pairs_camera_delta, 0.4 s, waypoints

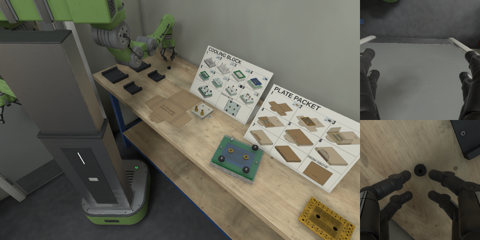R -80 -440 1483, 0 70 71, -97 17 -17, 24, tips 18 -20 146, 18 20 146, -18 20 147, -18 -20 146. L -958 -36 1214, 0 70 71, -72 50 -49, 126, tips 18 74 147, 18 -74 147, -18 -74 147, -18 74 147. Base. Camera 832, 0 -70 -71

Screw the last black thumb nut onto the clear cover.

R: position x=+0 y=+50 z=+49 rotation rx=+0.2 ry=+0.0 rz=+0.0 grip=+1 index index_x=+0 index_y=+0 index_z=+0 middle middle_x=+0 middle_y=+0 middle_z=+0 ring ring_x=+0 ring_y=+0 ring_z=+0 | L: position x=+0 y=+0 z=+0 rotation rx=+0.0 ry=-0.1 rz=+0.1 | base forward=+0 left=+0 turn_left=+0.0
